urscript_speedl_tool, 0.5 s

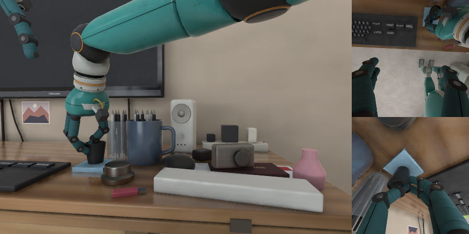R -216 87 439, -24 91 35, -68 10 -72, 0, tips 0 -9 145, 12 4 147, -12 4 147. L -310 -97 310, 0 100 0, 100 0 -10, 126, tips 0 75 145, 12 -74 147, -12 -74 147. Camera 146, 0 4 100, 100 0 0

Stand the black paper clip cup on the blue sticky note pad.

speedl(in_tool([0.003, 0.000, 0.006, 0.00, 0.00, 0.00]), a=5) # right
rq_move(255) # right
set_thumb([0.000, 0.000, 0.000]) # right
set_index([0.000, 0.000, 0.000]) # right
set_middle([0.000, 0.000, 0.000]) # right
speedl(in_tool([0.000, 0.000, 0.000, 0.00, 0.00, 0.00]), a=5) # left
rq_move(0) # left
set_thumb([0.000, 0.000, 0.000]) # left
set_index([0.000, 0.000, 0.000]) # left
set_middle([0.000, 0.000, 0.000]) # left
